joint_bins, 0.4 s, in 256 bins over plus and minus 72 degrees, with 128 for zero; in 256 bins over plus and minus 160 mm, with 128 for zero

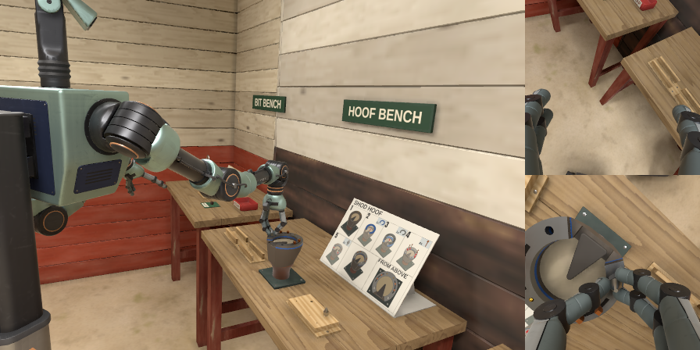R joints 53 5 40 3 -94 -99, 663 -290 176, 0 0 -100, -9 100 0, 2, tips 0 -10 145, 12 11 146, -12 8 147. L joints 5 0 126 0 -89 111, 545 235 279, 67 -1 -75, 27 -93 25, 126, tips 0 75 145, 12 -74 147, -12 -74 147. Torso joints 840. Base. Camera -456 -837 675, 86 46 -22, 48 -87 4

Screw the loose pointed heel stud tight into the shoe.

127 128 130 128 127 207 0 128 128 128 128 127 128 128 128 128 128 128 128 128 128 128 255 128 128 128 128 128 128 128 128 128 128 128 128 128
